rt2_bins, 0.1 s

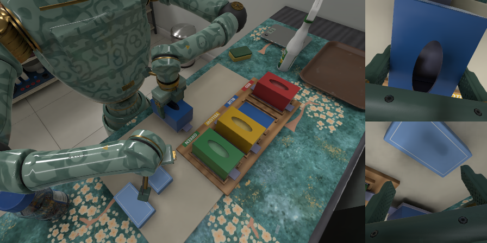R 488 -132 86, -25 18 -95, -59 -81 0, 95. L 376 40 88, -1 0 -100, -1 100 0, 82. Base. Camera 701 -209 609, -41 38 -83, 71 71 -2

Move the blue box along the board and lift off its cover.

0 128 128 128 128 128 128 35 128 116 126 128 128 128 88 128 128 128
